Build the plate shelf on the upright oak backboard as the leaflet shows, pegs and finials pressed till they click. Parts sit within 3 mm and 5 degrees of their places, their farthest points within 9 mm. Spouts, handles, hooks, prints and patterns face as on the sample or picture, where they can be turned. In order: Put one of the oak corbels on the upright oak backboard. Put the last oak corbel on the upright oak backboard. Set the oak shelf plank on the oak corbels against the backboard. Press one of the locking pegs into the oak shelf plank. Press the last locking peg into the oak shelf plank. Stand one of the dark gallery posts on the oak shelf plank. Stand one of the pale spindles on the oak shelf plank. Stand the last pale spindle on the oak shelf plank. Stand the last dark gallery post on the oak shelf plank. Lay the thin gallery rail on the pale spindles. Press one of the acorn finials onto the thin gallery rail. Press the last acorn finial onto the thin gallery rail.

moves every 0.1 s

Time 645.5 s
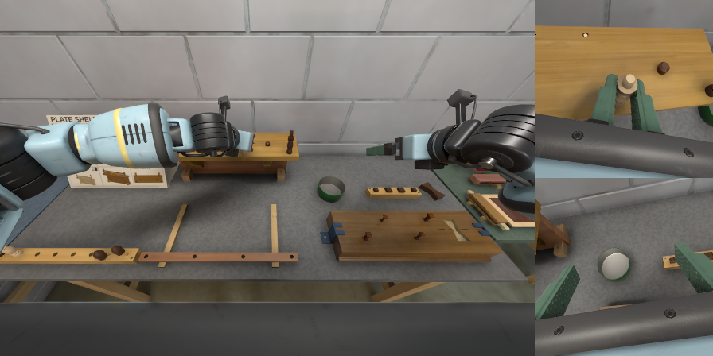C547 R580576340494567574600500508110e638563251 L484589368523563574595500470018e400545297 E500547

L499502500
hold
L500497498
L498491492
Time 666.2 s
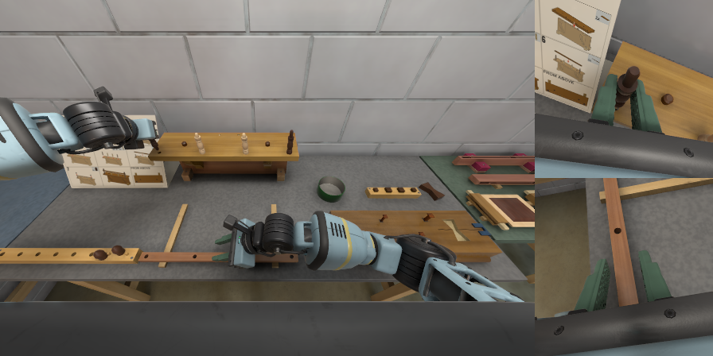C547 R463631296421561505500491600034e582602279 L410583369486561578598500518017e368538268 E500547

L501512499
L500512500
L500512501
L500514501499500499500
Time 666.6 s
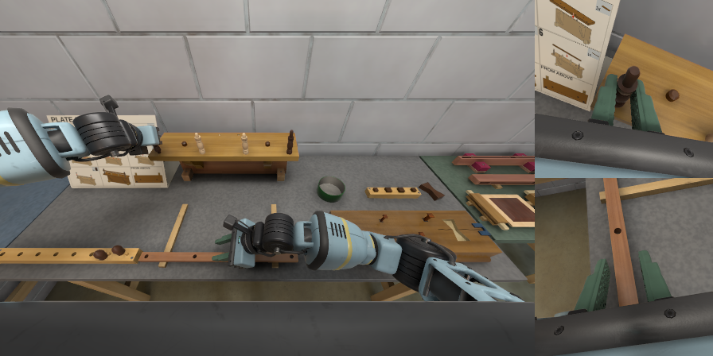C547 R463631296421561505500491600034e582602279 L410587369485561578598500519017e368540269 E500547

L500517501497500499500
L500518501
L500515501
hold
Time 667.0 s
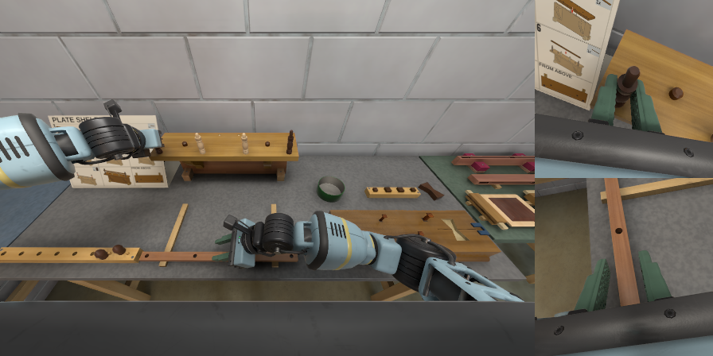C547 R463631296421561505500491600034e582603280 L410590370485561578598500519017e368541270 E500547

hold
R500500502
R500501502 L500514501
R498511502 L500509500498500500500
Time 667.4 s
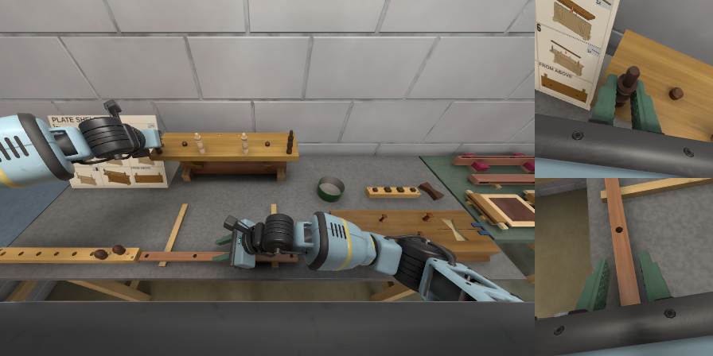C547 R463631296421561505500491600034e582603280 L410589370485561578598500519017e368541270 E500547

R495523502 L500504500499500500518
R494526501 L500503500
R495522501 L500496500501500500500
R497515500 L501491494
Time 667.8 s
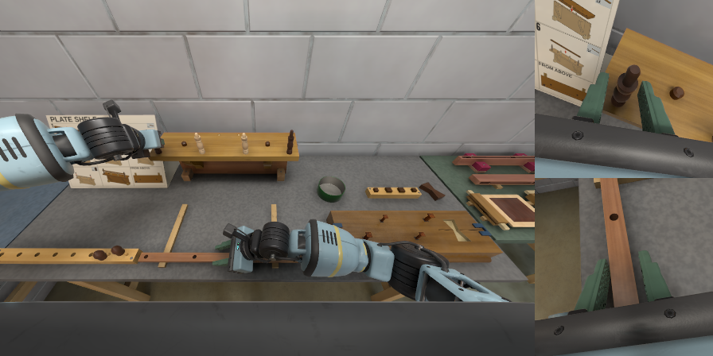C547 R461642296421561505500491600034e580606276 L410589368485561578598500519035e368541269 E500547

R498509499500500500478 L503487488e496492493
L503482484
L504480482
L503481483
